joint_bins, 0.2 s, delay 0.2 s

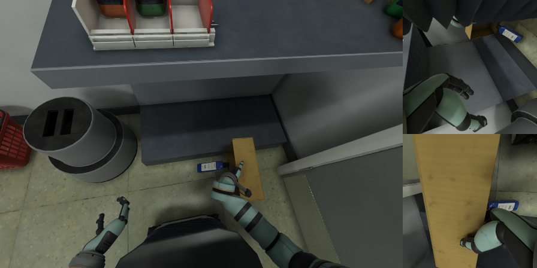R joints 14 13 -27 94 -23 -87 -60, 427 -284 359, 66 -74 -9, -8 5 -100, 0, tips 12 33 104, 21 43 105, 1 45 105. L joints -26 26 -25 144 -21 -30 -23, 333 190 525, 67 35 -65, -49 87 -3, 45, tips 13 -10 104, 17 -68 106, 3 -69 105. Torso joints 13. Base. Head -11 38. Camera 325 -17 1037, 37 -15 -92, -17 -98 10

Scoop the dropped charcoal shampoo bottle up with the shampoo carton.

128 128 128 128 128 128 128 0 128 128 128 128 128 128 128 128 128 128 128 128 128 128 128 128 142 128 128 128 128 128 128 128 128 128 128 128 128 128 128 128
